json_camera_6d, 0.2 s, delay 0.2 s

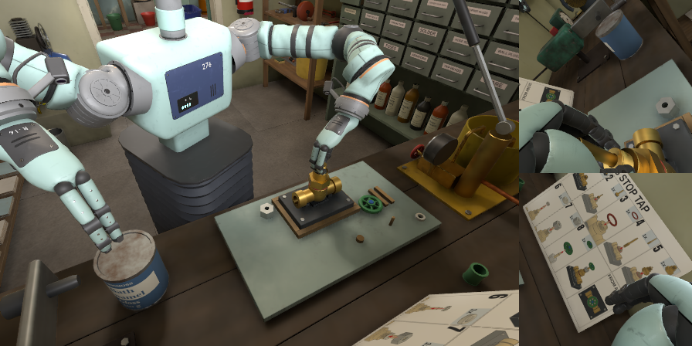R -194 48 315, 2 75 66, 77 41 -49, 81, tips 13 -10 103, 18 89 104, 3 90 105. L 137 -16 591, 2 75 66, 65 -51 57, 12, tips 20 -27 104, 20 -55 105, 5 -50 105. Base. Camera 533, -2 -75 -66
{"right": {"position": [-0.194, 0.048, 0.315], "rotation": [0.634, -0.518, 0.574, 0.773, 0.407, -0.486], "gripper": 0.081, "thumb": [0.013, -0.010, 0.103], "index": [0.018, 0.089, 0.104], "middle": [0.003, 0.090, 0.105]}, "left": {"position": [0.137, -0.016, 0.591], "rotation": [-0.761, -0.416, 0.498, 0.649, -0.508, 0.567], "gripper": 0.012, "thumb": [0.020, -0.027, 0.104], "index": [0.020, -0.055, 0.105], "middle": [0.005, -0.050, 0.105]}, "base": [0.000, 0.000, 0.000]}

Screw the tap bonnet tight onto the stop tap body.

{"right": {"position": [-0.196, 0.047, 0.315], "rotation": [0.634, -0.518, 0.575, 0.773, 0.406, -0.487], "gripper": 0.081, "thumb": [0.013, -0.010, 0.103], "index": [0.018, 0.089, 0.104], "middle": [0.003, 0.090, 0.105]}, "left": {"position": [0.133, -0.017, 0.591], "rotation": [-0.457, -0.576, 0.677, 0.889, -0.311, 0.336], "gripper": 0.000, "thumb": [0.008, -0.041, 0.099], "index": [0.019, -0.045, 0.102], "middle": [0.005, -0.045, 0.102]}, "base": [0.000, 0.000, 0.000]}
